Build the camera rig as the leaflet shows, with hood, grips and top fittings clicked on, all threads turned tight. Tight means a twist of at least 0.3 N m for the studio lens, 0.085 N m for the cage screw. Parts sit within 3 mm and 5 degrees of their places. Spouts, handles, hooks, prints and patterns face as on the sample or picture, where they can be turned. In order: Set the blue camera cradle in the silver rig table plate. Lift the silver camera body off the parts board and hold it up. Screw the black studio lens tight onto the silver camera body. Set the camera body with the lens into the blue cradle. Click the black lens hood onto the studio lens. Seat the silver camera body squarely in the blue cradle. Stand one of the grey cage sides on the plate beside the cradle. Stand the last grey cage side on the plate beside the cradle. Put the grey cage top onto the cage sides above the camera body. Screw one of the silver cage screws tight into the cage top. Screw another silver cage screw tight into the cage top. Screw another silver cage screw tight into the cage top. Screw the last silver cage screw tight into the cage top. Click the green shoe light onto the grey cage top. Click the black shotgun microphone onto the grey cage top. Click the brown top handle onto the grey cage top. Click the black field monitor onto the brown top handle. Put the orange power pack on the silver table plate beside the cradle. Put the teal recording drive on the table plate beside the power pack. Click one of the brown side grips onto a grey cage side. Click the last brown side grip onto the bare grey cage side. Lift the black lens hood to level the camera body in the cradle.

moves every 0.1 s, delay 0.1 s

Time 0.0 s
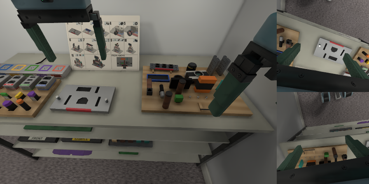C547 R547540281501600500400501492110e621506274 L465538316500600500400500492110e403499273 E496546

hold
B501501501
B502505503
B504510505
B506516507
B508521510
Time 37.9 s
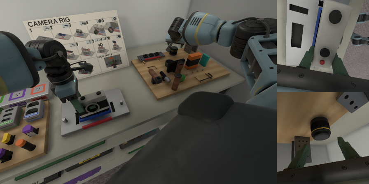C549 R562594442526571566406502535074e588539341 L446596317510599489538486408042e426521250 E458548

L498503499
L497500499
R500500500 L497499499
L498499499500500500500
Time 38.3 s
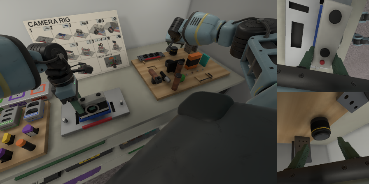C549 R562594442526571566406502535074e588539341 L445598318510599489538486408042e426523250 E458548

L499500499499501502500
L501500501498501504500
L500500503
L500499504500500501500
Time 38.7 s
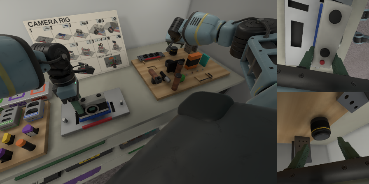C549 R562594442526571566406502535074e588539341 L444599318505599487538486408042e427523251 E458548

L500499503502500500500
L500500503503500501500
L501500502506499502500
L501501501508499503500
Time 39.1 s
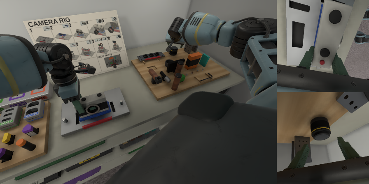C549 R562594442526571566406502535074e588539342 L444599319504599489537488408042e428523252 E458548

L501502499508499503500
L501504498508500502500
L501506498505500501500
L501507499e500497499
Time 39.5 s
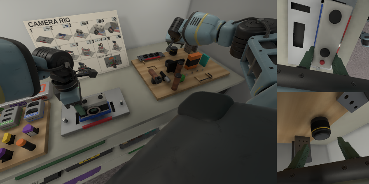C548 R562593442526571566406502535074e588539342 L445600318499600499538500407042e425518249 E458548

L501505499
L501503499
hold
hold
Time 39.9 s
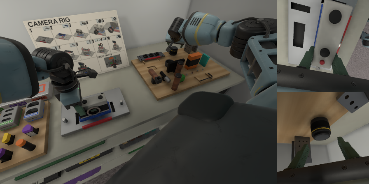C549 R562594442526571566406502535074e588539341 L445600317499600500538500407042e425516248 E458548

R500508500e498500501
R500518500e496503502
R500523500e495505502 L500503500
R500522500
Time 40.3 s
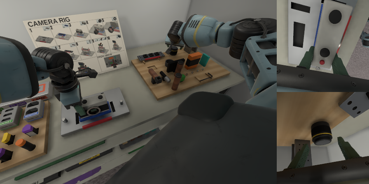C549 R563598442526571566406502535074e587539342 L445600317499600500538500407042e425516248 E458548

R499518500
R500514499
R500507500
hold
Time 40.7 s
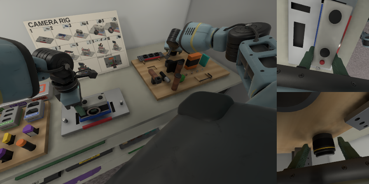C549 R562606442526571566406502535074e586542343 L445600318499600500538500407042e425517249 E458548

hold
R500500500500501500460
R500500500500501500460
R500500500500500500460
R500500500500499500460
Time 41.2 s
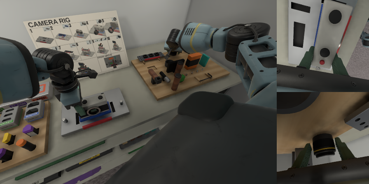C549 R562606442526571566407501535061e585543343 L445600318499600500538500407042e425517249 E458548

R500500500500500500490
R500500500500500500490
R500500501500500500490
hold
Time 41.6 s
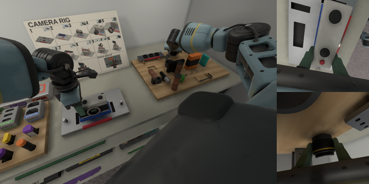C549 R562606442526571566406501535051e586543343 L445600318499600500538500407042e425517249 E458548

hold
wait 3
R499488500
R499473499
R499458496499499498500
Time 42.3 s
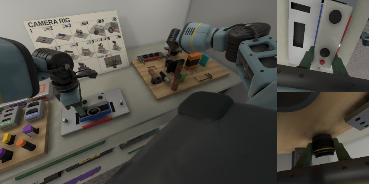C549 R562605442526571566406502535050e586542342 L445600318499600500538500407042e425517248 E458548

R497449490499496496500
R493448478498492490500e520482491 Le499502500
R489452465496487484500e521484489
R485463453495483479500e522490488
